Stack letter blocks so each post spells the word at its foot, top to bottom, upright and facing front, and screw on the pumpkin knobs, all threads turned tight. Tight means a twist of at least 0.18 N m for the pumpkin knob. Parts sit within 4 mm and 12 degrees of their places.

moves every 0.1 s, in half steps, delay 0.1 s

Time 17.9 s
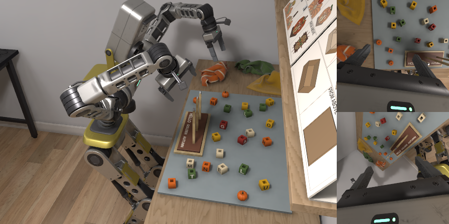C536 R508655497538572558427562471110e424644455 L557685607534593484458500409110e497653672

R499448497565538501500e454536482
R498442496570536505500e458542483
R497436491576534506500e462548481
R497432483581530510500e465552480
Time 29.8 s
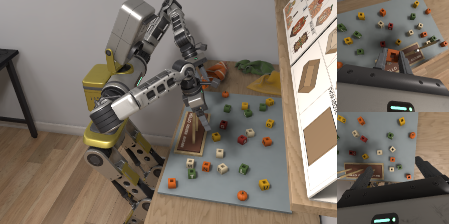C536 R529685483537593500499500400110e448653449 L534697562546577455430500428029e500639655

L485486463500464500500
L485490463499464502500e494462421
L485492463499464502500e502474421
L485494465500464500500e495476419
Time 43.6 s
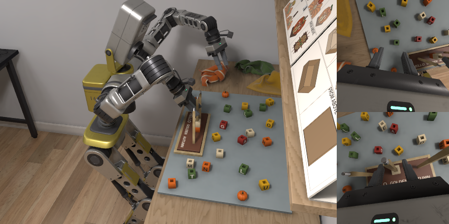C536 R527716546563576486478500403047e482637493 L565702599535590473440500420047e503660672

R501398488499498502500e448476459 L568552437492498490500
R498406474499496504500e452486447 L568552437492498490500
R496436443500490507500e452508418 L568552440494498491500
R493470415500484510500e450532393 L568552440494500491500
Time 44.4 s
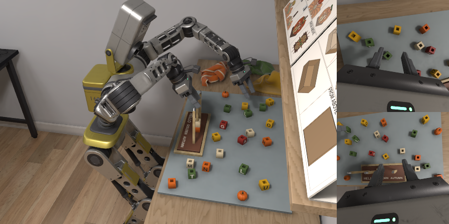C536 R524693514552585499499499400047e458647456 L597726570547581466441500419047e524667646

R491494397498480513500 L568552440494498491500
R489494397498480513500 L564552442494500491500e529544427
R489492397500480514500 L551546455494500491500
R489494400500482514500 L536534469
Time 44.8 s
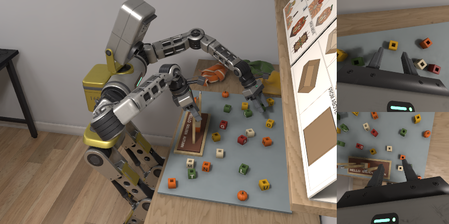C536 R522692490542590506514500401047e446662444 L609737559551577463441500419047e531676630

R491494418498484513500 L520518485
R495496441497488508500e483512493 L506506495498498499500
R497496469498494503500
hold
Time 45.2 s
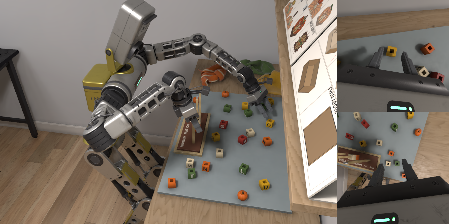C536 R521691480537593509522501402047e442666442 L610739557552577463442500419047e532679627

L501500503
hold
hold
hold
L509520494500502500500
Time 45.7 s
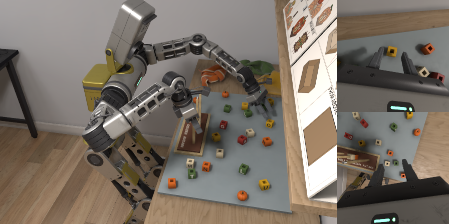C536 R521691480537593508522500402047e442666442 L610739558552577463442500419047e532679627

L515540489500504500500
L514546487
L510538492500502500500
L508534496
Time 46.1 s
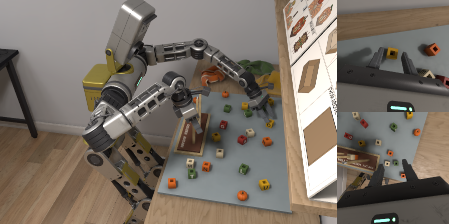C536 R521691480537593508522500402047e442666442 L613747556551577462440500420047e533686623

L505530496
L502518497
hold
hold
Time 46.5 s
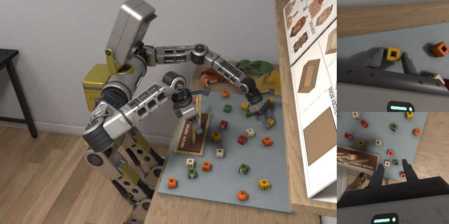C536 R521691480537593508522500402047e442666442 L614752555551577461440500420047e533689621

L500500500500500500460
L500500500500500500460
L500500500500500500460
L499500502500500500490
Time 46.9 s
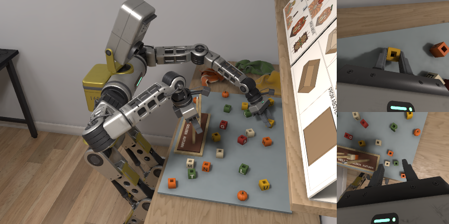C536 R521691480537593508522500402047e442666442 L614752555551577461440500420029e533689621

L499500502500500500490
L502500501500500500490
hold
hold
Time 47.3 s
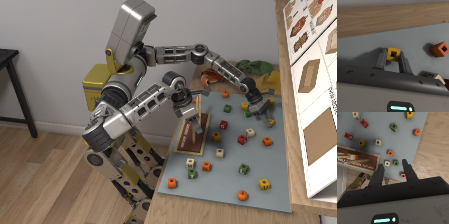C536 R521691480537593508522500402047e442666442 L614752555551577461440500420029e533689622

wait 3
L490476500500504500500
L479452502500508500500e496458527
L457438506500518500500e492450550
R500500500 L431440508500528500500e487456571
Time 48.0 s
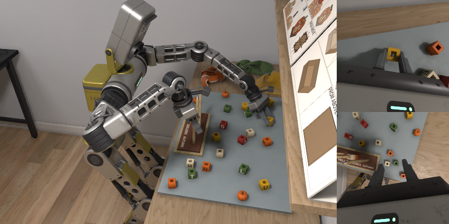C536 R521691480537593508522500402047e442666442 L611745556550577459436500423029e532682628

L417442511500532500500e481460577
L413446510500534500500
L413448510502536501500
L412446512501536503500
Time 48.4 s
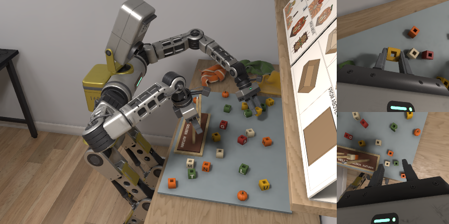C536 R521692480537593508522500402047e442666442 L590731558537577447418501443029e528675644

L412446512499536502500
L412448512500536500500e473484549
L412448512500536500500
L413446510500536500500
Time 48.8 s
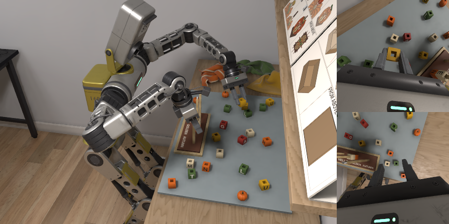C536 R521691480537593508522500402047e442666442 L573720561524577440407501464029e521672656

L413448510499536502500
L412448512501536503500
L412448512502536501500e479490527
L412452512500536500500e480488522
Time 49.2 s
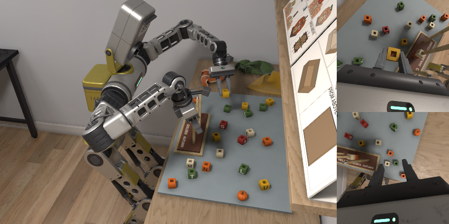C536 R521691480537593508522500402047e442666442 L551707564504577436400500493029e517671663

L413466513499536502500e482498522
L416480512499534502500e485506521
L431492508500528500500e491504513
L451500507500520500500
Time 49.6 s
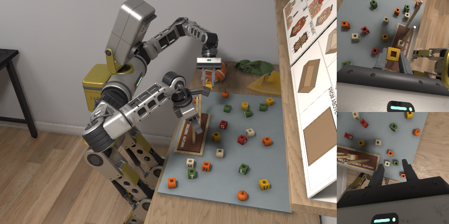C536 R521691480537593508522500402047e442666442 L533702566489577437402501518029e513671667

L475502505
L492500502
L498498499502502501500
hold
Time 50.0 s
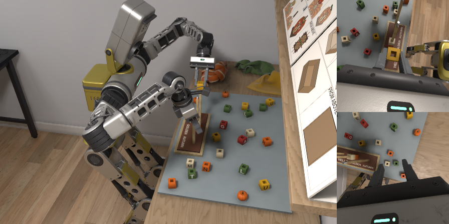C536 R521691480537593508522500402047e442666442 L530702567486577437402500522029e513672668

L503500499500500500500
L502504501
L500512500
L501522498
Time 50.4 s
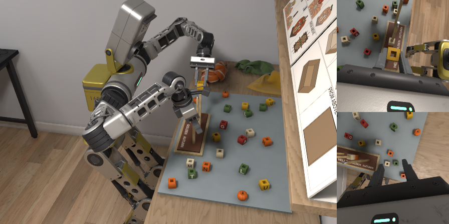C536 R521691480537593508522500402047e442666442 L530703567486577438403500523029e513672668

L501530498
L500534500
L499540502
L500548500
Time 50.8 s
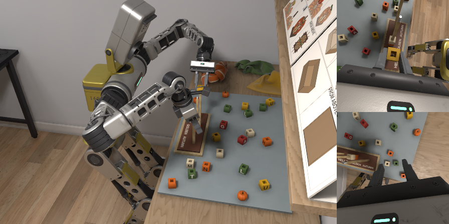C536 R521691480537593508522500402047e442666442 L530710567486577438403500523029e513675669

L500566500e502522504
L500584500e502524504
L500592500e506528499
L500590500e506532502
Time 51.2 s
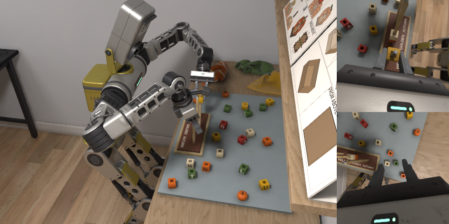C536 R521692480537593508521500402047e442666442 L530726567485577438403500523029e514681669

L500582500e508532496
L500572500e507526493
L502554501e505518496
L502534501e503510499
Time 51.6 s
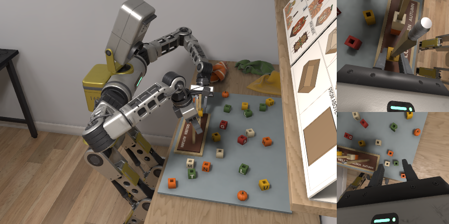C536 R521691480537593508522500402047e442666442 L530744567485577438403500523029e516687668

L500518500
hold
L500500500
hold
L500500500500500500518
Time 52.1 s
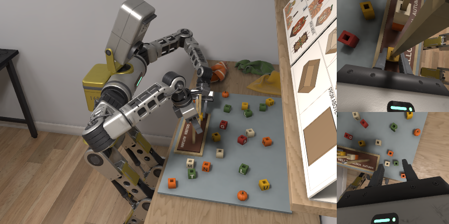C536 R521692480537593508522500402047e442666442 L530747567486577438403500523029e516688668

hold
hold
hold
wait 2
L500472500
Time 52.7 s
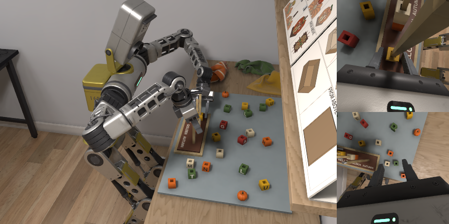C536 R521691480537593508522500402047e442666442 L530747567486577438403500523047e516688668

L500442500
L500420500
L500404500
L500398500e492460502
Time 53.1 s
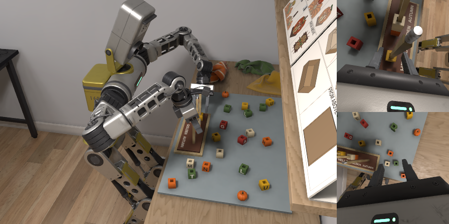C536 R521691480537593508522500402047e442666442 L530733567486577438403500523047e515682669

L500398500e493460500
L504398501500496500500e493460495
L514404505500492500500e492464497
L533436508499482502500e492478502
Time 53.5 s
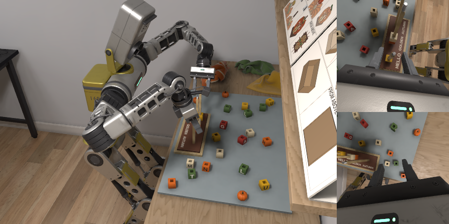C536 R521692480537593508522500402047e442666442 L532707567488577437402500519047e513673669

L552470512499470502500e491488506
L562494516500464500500
L561506518500464500500
L561518518500464500500
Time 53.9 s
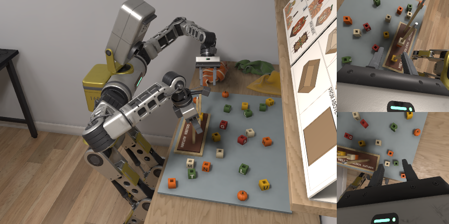C536 R521691480537593508522500402047e442666442 L544704571503577436400500494047e511672670

L562526516498464499500
L561532518500464500500
L561532518500464500500e501498498
L559532517501464498500e503496495
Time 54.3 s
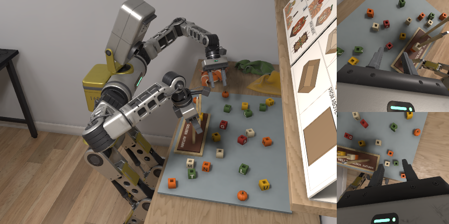C536 R521691480537593508522500402047e442666442 L556710574518577438404499470047e511673671

L559532517501464498500e505496493
L561534518500466500500
L560532519500466500500
L560532519500464500500
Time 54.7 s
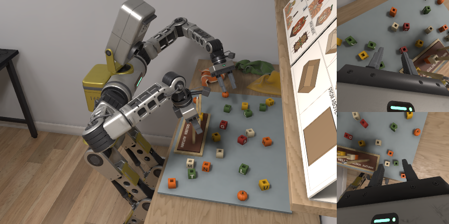C536 R521692480537593508521500402047e442666442 L570717578535577446416500446047e513673668

L561532518500464500500
L561532518500464500500
L560534519500464500500
L560532519501464498500e521496470
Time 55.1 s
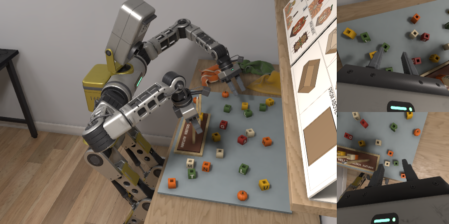C536 R521691480537593508521500402047e442666442 L585725582549577459437499423047e517673664

L560532519501464498500e523498467
L559530517500464500500e524504466
L558534518500464500500e525506461
L558532518500464500500
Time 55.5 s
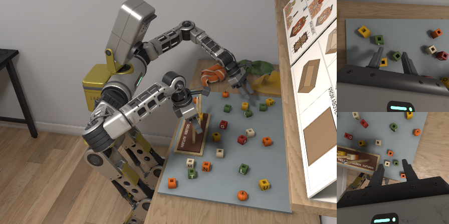C536 R521691480537593508522500402047e442666442 L596731586558577472457500410047e522674656

L555530519500466500500
L545524516500472500500
L534518511500478500500
L518510505
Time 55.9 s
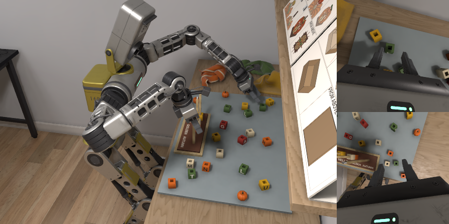C536 R521691480537593508522500402047e442666442 L607738590562577487479500402047e527677648

L504502501499498497500
hold
L499500502500500500500
hold
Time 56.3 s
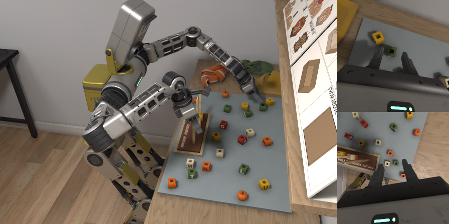C536 R521691480537593508522500402047e442666442 L609738590564576488482500402047e527677647

L503504499
L509520497500498500500
L515538496
L517544497500498500500
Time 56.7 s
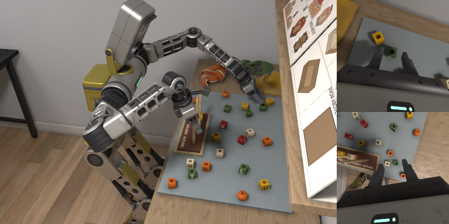C536 R521691480537593508522500402047e442666442 L611743590563577489483500401047e528680645

L514540497500498500500
L508534498
L506528499e504512491
L503518499e503504492
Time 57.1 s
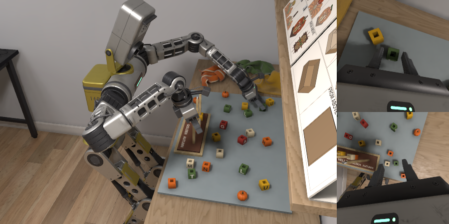C536 R521691480537593508522500402047e442666442 L613751589563577489484500401047e530684642

hold
hold
hold
L500498500500500500460
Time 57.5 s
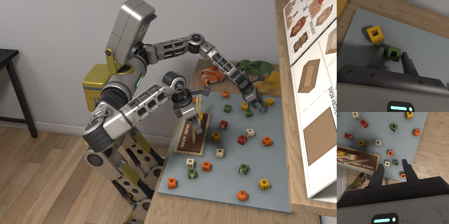C536 R521691480537593508522500402047e442666442 L613752589563577490484500401046e530684642

L500498500500500500460
L500500500500500500467
hold
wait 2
L492476497
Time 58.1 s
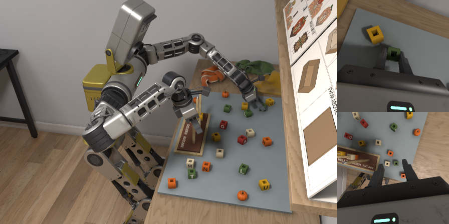C536 R521691480537593508522500402047e442666442 L613751589564577490484500401029e530684642

L480452494
L456440489
L435444484502502501500e481458531
L423446481e479458530
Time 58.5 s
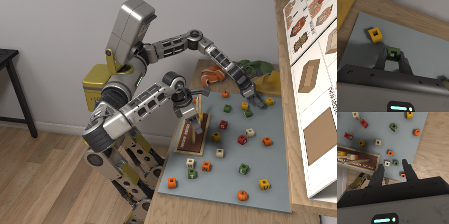C536 R521691480537593508522500402047e442666442 L604740587564576489483500401029e527677647

L420448479500502500500e480462525
L417450479e480464522
L417450479e480466518
L418450477499502502500e482466512
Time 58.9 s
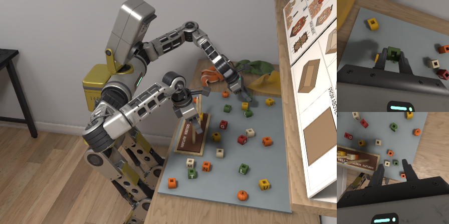C536 R521692480537593508522500402047e442666442 L586728582564576489482500402029e522669652

L418450477
L417450479502502501500
L417450479502502501500
L417450476
